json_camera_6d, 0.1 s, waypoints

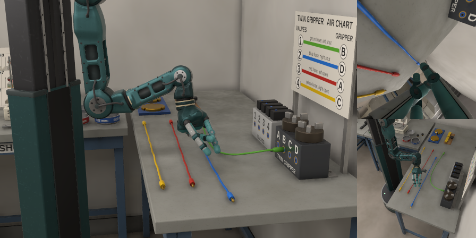R 89 89 1347, 44 75 -50, 31 -65 -70, 31, tips 0 35 135, 16 9 162, -15 9 161. Base. Camera 526, -1 -96 -27
{"arm": {"position": [0.089, 0.089, 1.347], "rotation": [0.843, -0.154, 0.515, 0.308, -0.646, -0.698], "gripper": 0.031, "thumb": [0.000, 0.035, 0.135], "index": [0.016, 0.009, 0.162], "middle": [-0.015, 0.009, 0.161]}, "base": [0.000, 0.000, 0.000]}

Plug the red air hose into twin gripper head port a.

{"arm": {"position": [0.069, 0.101, 1.340], "rotation": [0.924, -0.108, 0.367, 0.223, -0.628, -0.745], "gripper": 0.031, "thumb": [0.000, 0.036, 0.135], "index": [0.016, 0.009, 0.162], "middle": [-0.015, 0.009, 0.161]}, "base": [0.000, 0.000, 0.000]}
